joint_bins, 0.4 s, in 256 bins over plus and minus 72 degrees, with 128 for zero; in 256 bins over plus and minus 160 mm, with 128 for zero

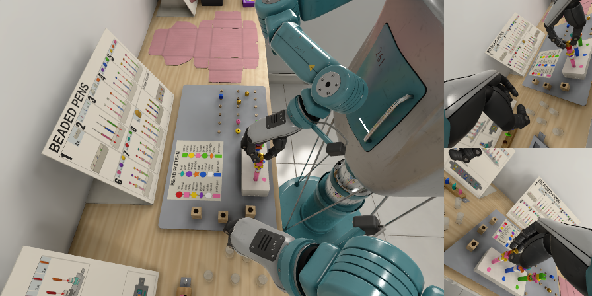R joints 74 -6 -92 105 34 -109 107, 361 97 174, 0 1 -100, 100 -7 0, 10, tips 14 33 124, 24 55 125, 6 60 125. L joints 83 88 -90 130 73 -45 16, 393 311 212, 0 0 -100, -86 51 0, 13, tips 17 -27 106, 17 -66 107, 6 -44 74. Torso joints 360. Base. Camera 438 398 660, 2 -55 -84, -100 -3 -1

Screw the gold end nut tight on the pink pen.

140 151 122 143 136 182 72 47 129 126 128 128 134 128 128 131 128 128 128 128 128 129 128 128 35 128 128 128 128 128 128 128 128 128 127 128 128 128
